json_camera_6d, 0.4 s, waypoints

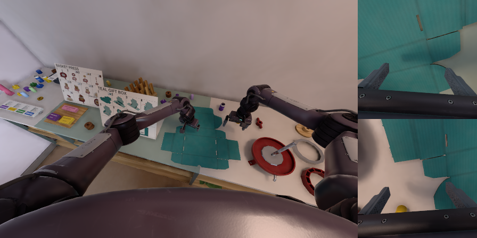R 354 48 769, 0 58 81, -97 -20 14, 110. L 76 48 821, 15 39 91, -86 -41 31, 110. Base. Head 0 54. Camera 756, 0 -58 -81
{"right": {"position": [0.354, 0.048, 0.769], "rotation": [-0.244, 0.788, -0.565, -0.970, -0.199, 0.141], "gripper": 0.110}, "left": {"position": [0.076, 0.048, 0.821], "rotation": [-0.496, 0.825, -0.272, -0.856, -0.412, 0.313], "gripper": 0.110}, "base": [0.000, 0.000, 0.000], "head": [-0.001, 0.947]}

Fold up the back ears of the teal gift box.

{"right": {"position": [0.354, 0.048, 0.769], "rotation": [-0.244, 0.788, -0.564, -0.970, -0.199, 0.141], "gripper": 0.110}, "left": {"position": [-0.038, 0.013, 0.802], "rotation": [-0.254, 0.781, -0.570, -0.967, -0.208, 0.146], "gripper": 0.110}, "base": [0.000, 0.000, 0.000], "head": [-0.003, 0.945]}
